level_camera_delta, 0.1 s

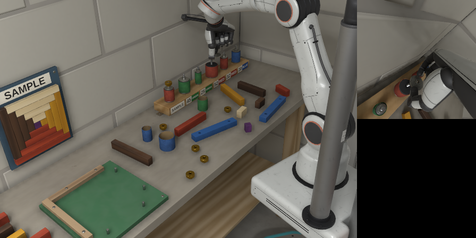R 118 705 1598, 0 100 0, 30 0 96, 22, tips 24 37 155, 24 96 157, 9 64 89, -14 60 79, -31 59 72. Base. Camera 832, -3 54 84, 100 5 0

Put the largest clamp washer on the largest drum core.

R496501499500500500485t501509497i501491497m500500500r500500500l501500500
